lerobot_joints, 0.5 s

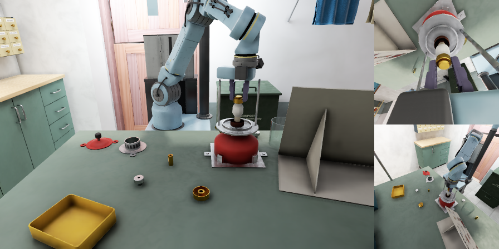R joints -60 27 -37 85 -8 87 19, 485 297 201, 0 1 -100, -40 -92 -1, 27. Torso joints 391. Base. Camera 1184 180 405, -92 -7 -39, -6 100 -3
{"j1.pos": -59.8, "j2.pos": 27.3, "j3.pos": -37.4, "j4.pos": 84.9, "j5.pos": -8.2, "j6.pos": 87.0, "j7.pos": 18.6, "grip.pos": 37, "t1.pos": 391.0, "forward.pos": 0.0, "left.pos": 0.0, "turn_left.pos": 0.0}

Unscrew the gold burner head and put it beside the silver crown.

{"j1.pos": -50.1, "j2.pos": 22.7, "j3.pos": -20.3, "j4.pos": 87.7, "j5.pos": -16.1, "j6.pos": 84.0, "j7.pos": -36.2, "grip.pos": 23, "t1.pos": 391.1, "forward.pos": 0.0, "left.pos": 0.1, "turn_left.pos": 0.0}
